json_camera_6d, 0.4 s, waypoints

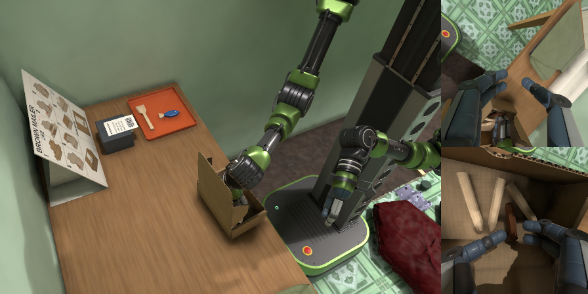R 36 205 1120, 7 73 68, 73 42 -53, 23, tips 0 -21 129, 12 20 131, -12 20 131. L 308 200 959, -21 88 43, -32 35 -88, 23, tips 0 21 146, 12 -20 147, -12 -20 147. Base. Camera 1019, 5 -65 -76
{"right": {"position": [0.036, 0.205, 1.120], "rotation": [0.678, -0.536, 0.504, 0.732, 0.425, -0.533], "gripper": 0.023, "thumb": [0.000, -0.021, 0.129], "index": [0.012, 0.020, 0.131], "middle": [-0.012, 0.020, 0.131]}, "left": {"position": [0.308, 0.200, 0.959], "rotation": [0.924, 0.318, -0.212, -0.322, 0.351, -0.879], "gripper": 0.023, "thumb": [0.000, 0.021, 0.146], "index": [0.012, -0.020, 0.147], "middle": [-0.012, -0.020, 0.147]}, "base": [0.000, 0.000, 0.000]}

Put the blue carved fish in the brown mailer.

{"right": {"position": [0.055, 0.128, 1.121], "rotation": [0.697, -0.520, 0.494, 0.714, 0.440, -0.545], "gripper": 0.025, "thumb": [0.000, -0.022, 0.130], "index": [0.012, 0.021, 0.131], "middle": [-0.012, 0.021, 0.131]}, "left": {"position": [0.308, 0.200, 0.959], "rotation": [0.924, 0.317, -0.213, -0.323, 0.350, -0.880], "gripper": 0.023, "thumb": [0.000, 0.020, 0.146], "index": [0.012, -0.020, 0.147], "middle": [-0.012, -0.020, 0.147]}, "base": [0.000, 0.000, 0.000]}
